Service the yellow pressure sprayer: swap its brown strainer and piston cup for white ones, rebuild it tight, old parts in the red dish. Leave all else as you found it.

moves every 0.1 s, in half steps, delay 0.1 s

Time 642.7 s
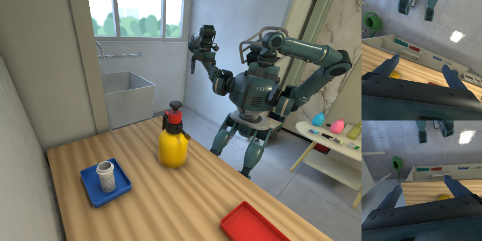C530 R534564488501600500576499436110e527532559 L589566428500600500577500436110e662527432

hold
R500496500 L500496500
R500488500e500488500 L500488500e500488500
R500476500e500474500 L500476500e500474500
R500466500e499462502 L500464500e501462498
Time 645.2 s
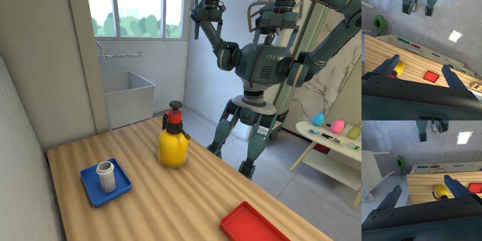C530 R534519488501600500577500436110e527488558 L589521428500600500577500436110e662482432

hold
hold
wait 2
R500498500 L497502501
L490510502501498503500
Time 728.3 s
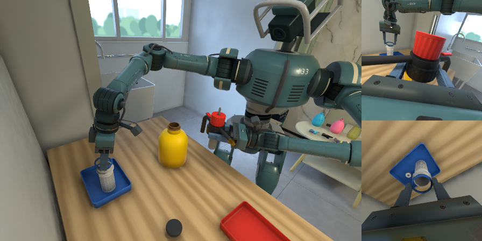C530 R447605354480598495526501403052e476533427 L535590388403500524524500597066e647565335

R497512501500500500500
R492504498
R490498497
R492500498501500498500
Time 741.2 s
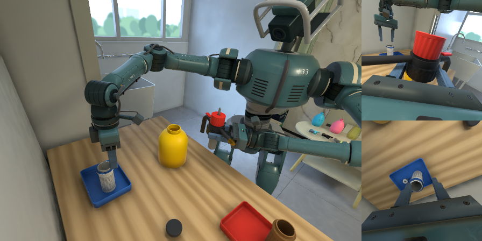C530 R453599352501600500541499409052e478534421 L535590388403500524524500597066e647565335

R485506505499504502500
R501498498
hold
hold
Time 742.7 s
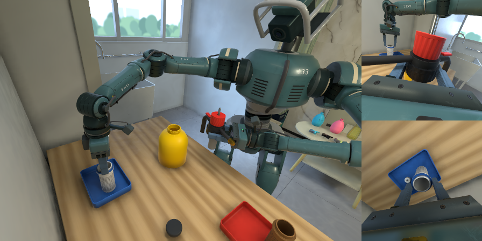C530 R446609354500600499536499407052e477538420 L535590388403500524524500597066e647565335

hold
R500500500500500500494
hold
R500500500500500500494
hold
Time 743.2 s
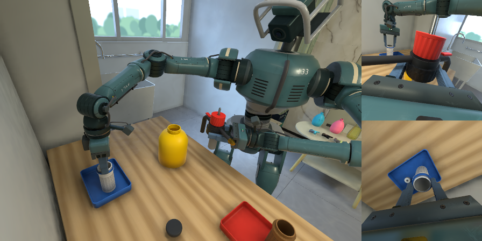C530 R446609354500600499536499407046e477538420 L535590388403500524524500597066e647565335

R500500500500500500494
hold
R500500500500500500494
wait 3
R502456501500490500500
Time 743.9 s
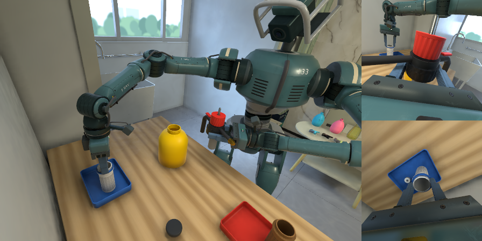C530 R446609354500600499536499407043e477538420 L535590388403500524524500597066e647565335

R507414504500480500500
R527406520500476500500
R550424538502476501500
R563438550502476501500
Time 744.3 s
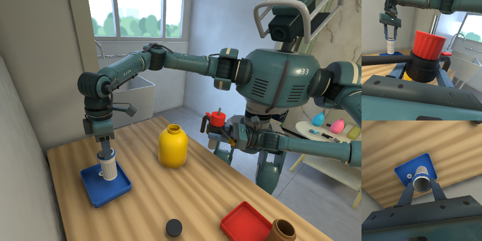C530 R450594357500600499549499413043e476533425 L535590387403500524524500597066e647565335

R572448555501476498500
R576452557501476498500
R575452559501476498500e496496563
R576452557501476498500
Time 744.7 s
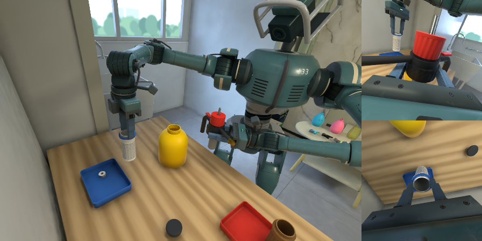C530 R465582368499600499564500423043e474531441 L535590388403500524524500597066e647565335

R576452557501476498500
R576452557503476499500
R576452557503476499500
R576454557501476498500
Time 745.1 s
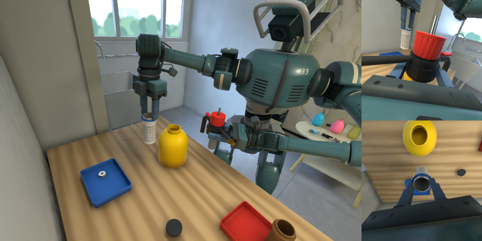C530 R481572380499600499577500436043e474532452 L535590388403500524524500597066e647565335

R576456557501476498500
R569472553501474498500
R559488546503476499500
R538498526503486499500
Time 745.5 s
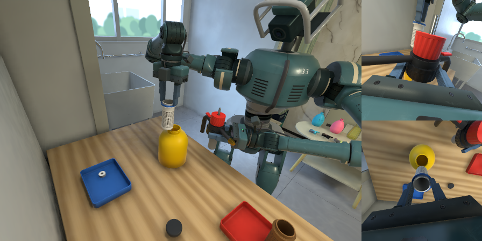C530 R496564392499600499587500451043e474534459 L535590388403500524524500597066e647565335

hold
hold
hold
R500500500
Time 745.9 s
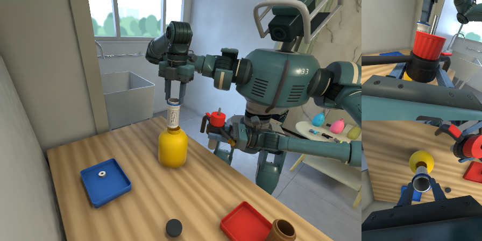C530 R499564394500600500589500455043e474535459 L535590388403500524524500597066e647565335

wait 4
R507510511
R513520521
R511518518
R503512506
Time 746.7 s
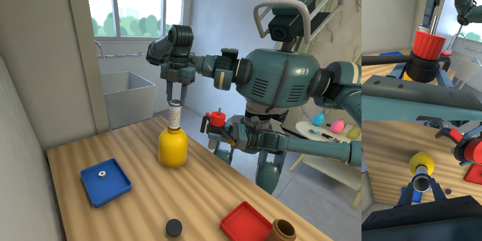C530 R501567397500600500589500455043e475537461 L535590388403500524524500597066e647565335

R500512500
R500514500
R500514500
R500514500
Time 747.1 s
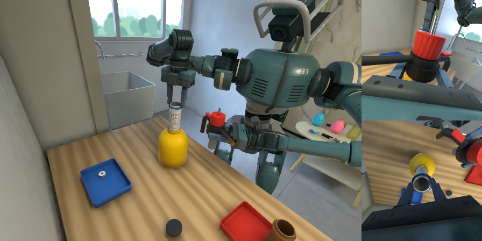C530 R501570397500600500589500455043e475538463 L535590388403500524524500597066e647565335

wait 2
R500500500
hold
R500504500
R500520500
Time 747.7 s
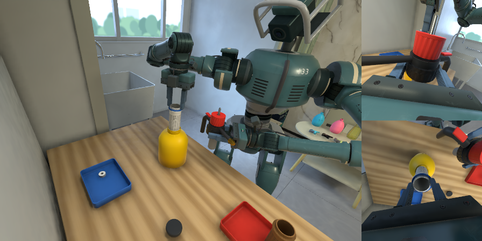C530 R501571397500600500589500455043e475539463 L535590388403500524524500597066e647565335

R500538500
R500552500
R502560501
R501564503
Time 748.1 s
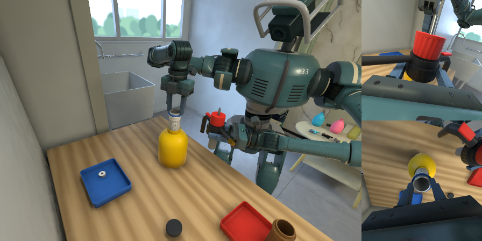C530 R501579397500600500589500455043e475541464 L535590388403500524524500597066e647565335

R501560503498498499500
R500544500
R500526500
hold
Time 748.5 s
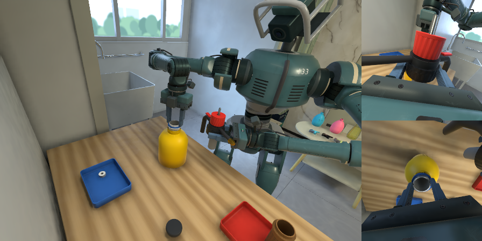C530 R501591397500600500589500455043e476544467 L535590388403500524524500597066e647565335

hold
R500500500
hold
R500500500500500500513
hold
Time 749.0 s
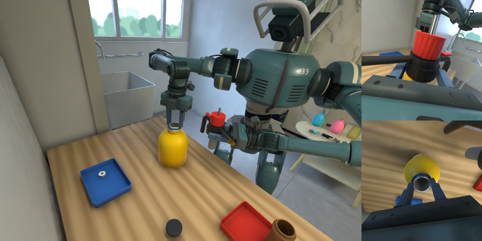C530 R501592397500600500589500455043e476544467 L535590388403500524524500597066e647565335

hold
hold
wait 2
R500460500
R500420500500502500504
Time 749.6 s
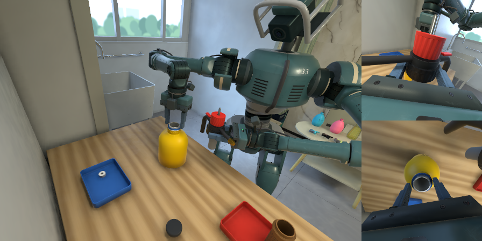C530 R501592397500600500589500455056e476544467 L535590388403500524524500597066e647565335

R501402498
R500402500502500501505 L497492501
R500402500e498464476 L487462502
R500402500500500500503e500458477 L475428507
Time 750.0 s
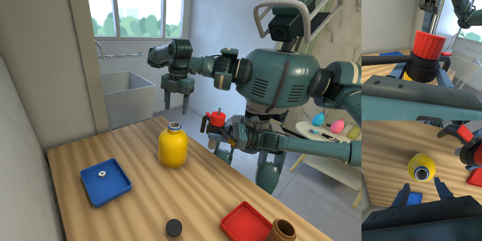C530 R501573397500600500589500455062e475540464 L535589388403500524524500597066e647564335

R500402500 L462414510
R502406501e505448480 L454420513
R500416500e510440490 L449442512
R500426500e516436500 L445466515
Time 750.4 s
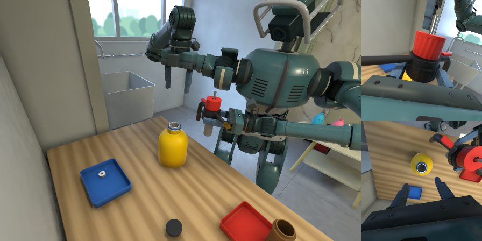C530 R501552397500600499589500455065e475530459 L527573389403500524524500597066e638550334

R499438502500496500500e518442506 L438478515
R499464502500474500503e512464503 L426488517
R500490500502454501500e503488502 L414496522
R498502499502446501500e501498498 L408500523
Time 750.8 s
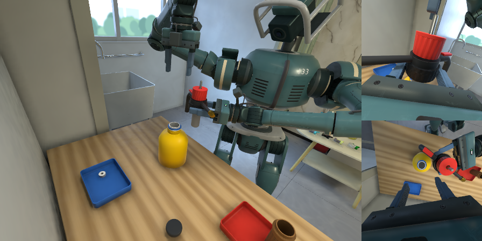C530 R501540397500600499593500462068e478519460 L513568393403500524524500597066e626546339

R500500500500450500500 L416502521
R500500500500468500500 L444512514
L473522507
R501500498 L491528499
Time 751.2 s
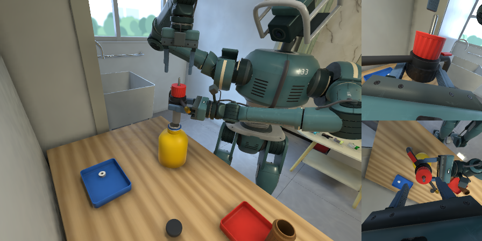C530 R501540397500600500600500495068e478519459 L496569397403500524524500597066e612549347

L498536499
L501564498
L500582500e508578514
L497566501e505560515
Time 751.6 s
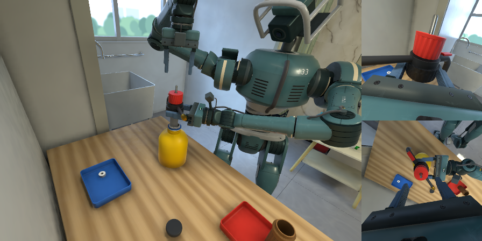C530 R501540397500600500600500495068e478519459 L495578397403500524524500597066e612558349

L495534501e500532512
L497512498e501516505
L501504494e505506499
L505502491e507502495
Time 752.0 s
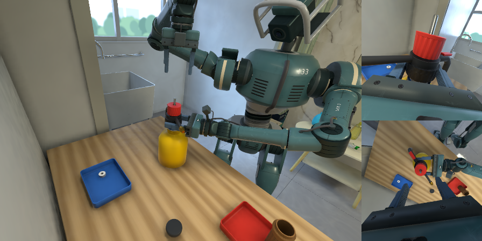C530 R501540397500600500600500495068e478519459 L495587397403500524524500597066e612568351

L506504497e506504497
L508504502e504502498
R500506500 L508504507e501500498
R500526500 L502502508e499500502
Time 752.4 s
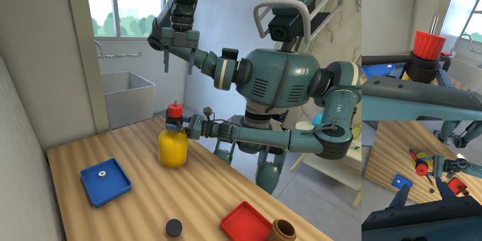C530 R501540397500600500600500495068e478519459 L496589396403500524524500597066e613568350

R500546500e489534503 L498502508e495502504
R502556501e487544502 L494504506e494504506
R500556500e490544506 L492504502e493506508
R500554500 L494502499e497506505
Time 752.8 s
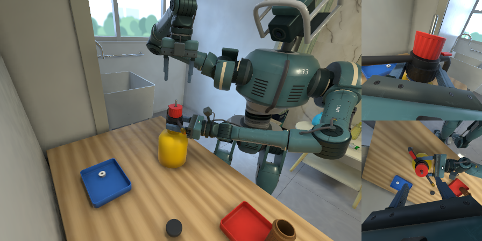C530 R501548397500600500600500495068e476525460 L496589398403500524524500597066e613569351

R500556500 L496504495e501508503
R500556500 L500502496e504508500
R500556500 L505502496e504502498
R502554501 L505502499
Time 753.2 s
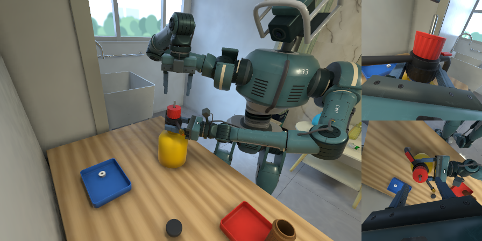C530 R501560397500600500600500495068e475532462 L495590397403500524524500597066e613570352

R502550501 L502504501
R500530500 L500504500
L500506500
L500508500
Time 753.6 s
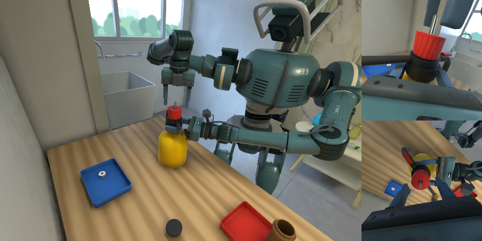C530 R501570397500600500600500495068e475537463 L495591397403500524524500597066e613571352

L500508500
hold
hold
L500500500
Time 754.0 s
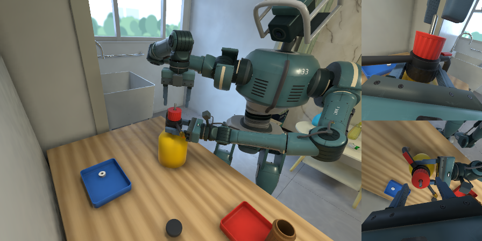C530 R501570397500600500600500495068e475537463 L495593397403500524524500597066e613572352

L500504500
L500506500
hold
L500506500
hold
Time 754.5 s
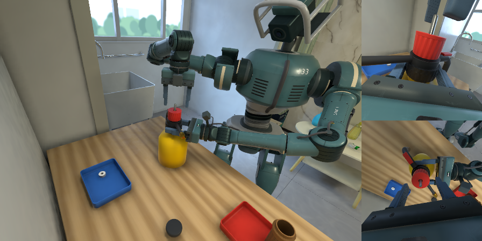C530 R502570397500600500600500495068e475537463 L495593397403500524524500597066e613573352

hold
L502498501
L502494501
L500492500
hold
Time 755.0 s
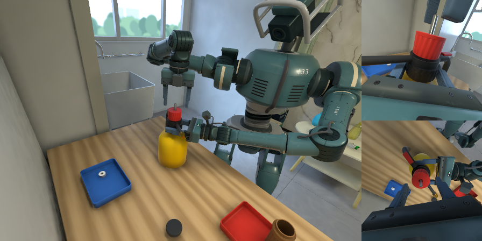C530 R501570397500600500600500495068e475537463 L495593397403500524524500597066e613572352

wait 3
L502498501
L502500501
hold
L500504500
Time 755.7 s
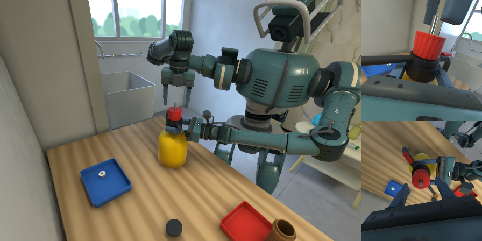C530 R501570397500600500600500495068e475537463 L495592397403500524524500597066e613572352

L500504500
L500506500
L501506498
hold
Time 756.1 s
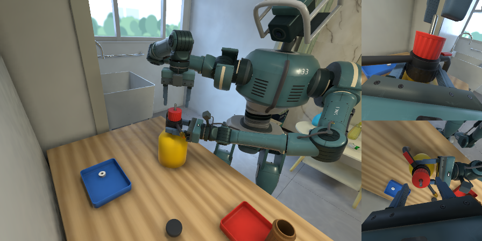C530 R501570397500600500600500495068e475537463 L495593397403500524524500597066e614573352

hold
L500506500500500500518
hold
hold
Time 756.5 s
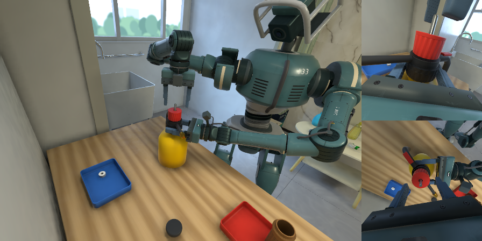C530 R502570397500600500600500495068e475537463 L496594397403500524524500597072e614573352

L500500500
L503500499500500500504
L506500497
L516502496
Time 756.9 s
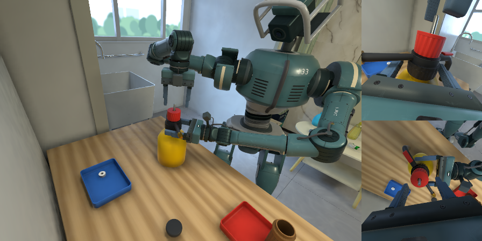C530 R501570397500600500600500495068e475537463 L496594397403500524524500597088e614573352

L546506487
L578510480500500500510
R500500500 L595514476e576502456
L596518477500500500513e582504462
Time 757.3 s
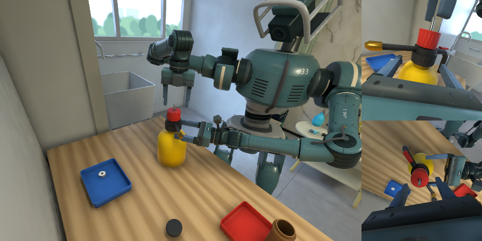C530 R501570397500600500600500495068e475537463 L508595394403500524524500597098e621573347

L594520478e585508468
L588520479e583510476
L555514488e554508487
Le518504497
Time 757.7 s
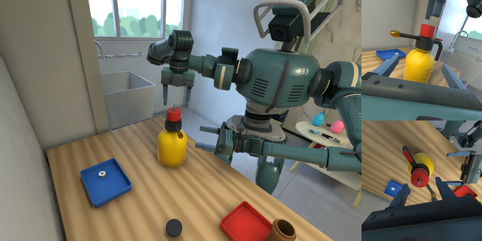C530 R501570397500600500600500495068e475537464 L527599389403501523523500597110e639574340

L499500502
L498500499
hold
hold
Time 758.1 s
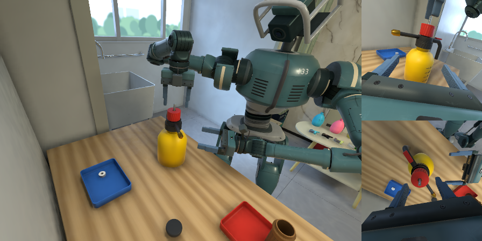C530 R501570397500600500600500495068e475537464 L528599389403500524524500597110e641575339

hold
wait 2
R496518502500500500495
R491534504
R491544504
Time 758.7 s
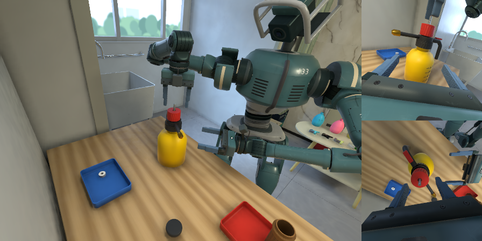C530 R501571397500600500600500495065e475538464 L528599389403500524524500597110e641575339

R496544502
R500536500
R500524500
R500512500
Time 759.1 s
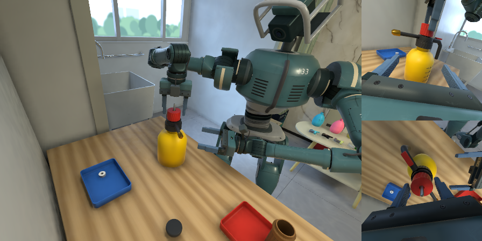C530 R500580398500600500600500495063e475542466 L528599389403500524524500597110e641575339

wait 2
R500500500500500500460
R500500500500500500460
R500500500500500500460
hold
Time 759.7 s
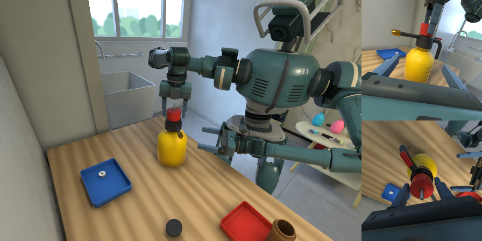C530 R500582398500600500600500495063e476542467 L528599389403500524524500597110e641575339

hold
R500500500500500500460
R500500500500500500460
R500500500500500500490
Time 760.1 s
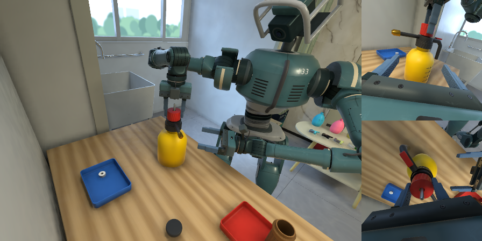C530 R500582398500600500600500495051e476542467 L528599389403500524524500597110e641575339

R500500500500500500490
R500500500500500500490
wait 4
R500506500500504500500
R500512500500514500500
R500512500498548499500 L500500500
R500512500498586499500
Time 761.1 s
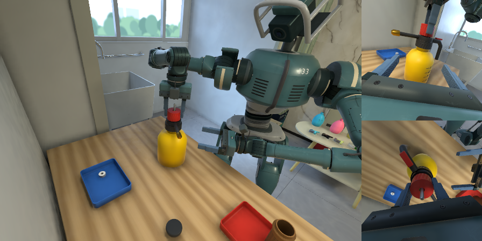C530 R500582398500600500599500487051e476542467 L528599389403500524524500597110e641575339

R500512500498604499500
R500512500498606499500
R500512500498606499500
R498512499498608499500
